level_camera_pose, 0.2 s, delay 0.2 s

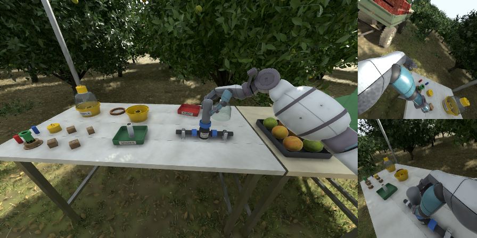R 142 259 533, -65 71 -27, -39 -1 92, 34, tips 21 30 153, 34 85 155, 9 85 154. L -600 125 264, -13 46 88, 96 -14 22, 119, tips 21 14 152, 30 -130 154, 6 -130 154. Base. Head -1 30. Camera 421, 0 51 86, 100 0 0
R536565383435571473461499592034t500500500i500500500m500500500 L350531316487546588596486522119t500500500i500500500m500500500 B500500500 E500500

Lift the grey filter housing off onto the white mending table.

R536558384439571465450499587019t502524493i499486497m499489496 E501500
